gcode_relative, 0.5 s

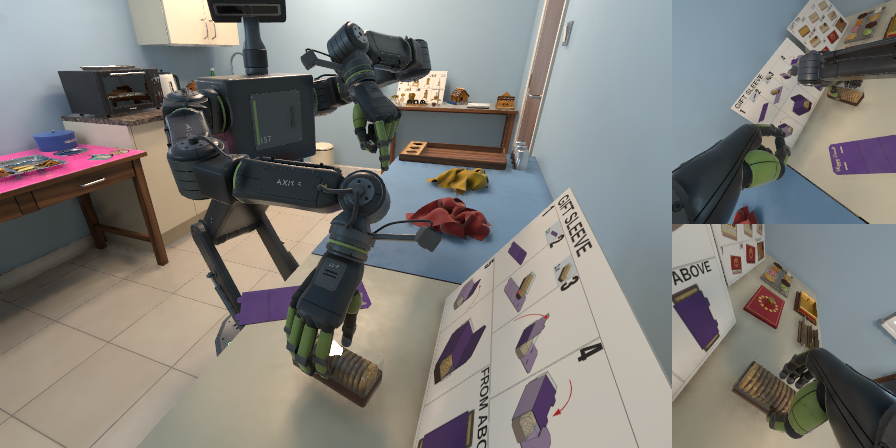R 644 -330 857, -1 0 -100, 20 -98 0, 47, tips 16 16 124, 21 78 125, 4 78 125, -13 78 121, -27 77 109. L 471 -56 1050, -4 -3 -100, -98 18 3, 0, tips 32 -78 94, 29 -110 122, 6 -40 64, -10 -38 59, -22 -38 55. Base. Camera 893 -571 1232, -63 63 -45, 71 70 -2

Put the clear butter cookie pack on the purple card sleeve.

T1 G91 G1 X-25.5 Y14.6 Z12.2 A0.3 B-0.2 C20.3 S32.4
T2 G91 G1 X3.0 Y-4.3 Z-28.7 A-1.6 B0.7 C-5.3 S0.0
